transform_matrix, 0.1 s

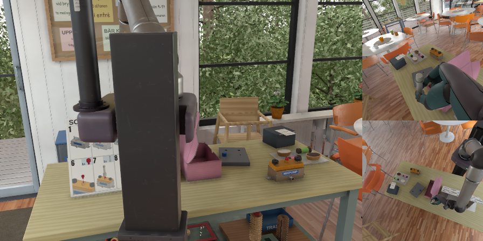R 582 20 299, 62 -38 -68, -52 -85 0, 1, tips 15 35 124, 16 57 126, 7 45 63, -10 43 56, -22 42 51. Base. Camera -823 -139 589, 96 8 -28, 8 -100 -2
matrix: 0.580 -0.524 0.624 0.582 -0.361 -0.852 -0.380 0.020 0.730 -0.004 -0.683 0.299; gripper: 0.001; thumb: 0.015 0.035 0.124; index: 0.016 0.057 0.126; middle: 0.007 0.045 0.063; ring: -0.010 0.043 0.056; little: -0.022 0.042 0.051
base: 0.000 0.000 0.000

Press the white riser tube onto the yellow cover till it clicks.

matrix: 0.616 -0.471 0.632 0.583 -0.325 -0.882 -0.341 -0.040 0.718 0.004 -0.696 0.330; gripper: 0.000; thumb: 0.018 0.050 0.120; index: 0.019 0.043 0.120; ring: -0.010 0.044 0.055; little: -0.022 0.042 0.050
